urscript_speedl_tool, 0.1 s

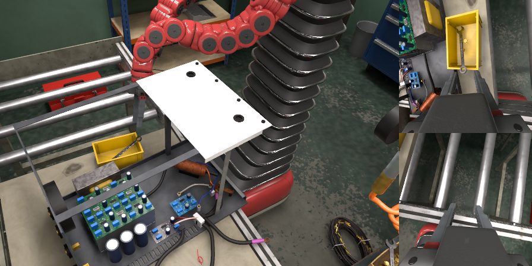R -180 796 1083, -35 90 -25, -57 0 82, 40. L -160 777 792, -9 90 -43, -44 35 83, 34. Camera 916, 4 72 69, 100 -6 0

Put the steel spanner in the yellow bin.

speedl(in_tool([0.000, 0.000, 0.000, 0.00, 0.00, 0.00]), a=5) # right
rq_move(128) # right
speedl(in_tool([-0.065, 0.025, -0.160, 0.02, -0.01, -0.03]), a=5) # left
rq_move(146) # left
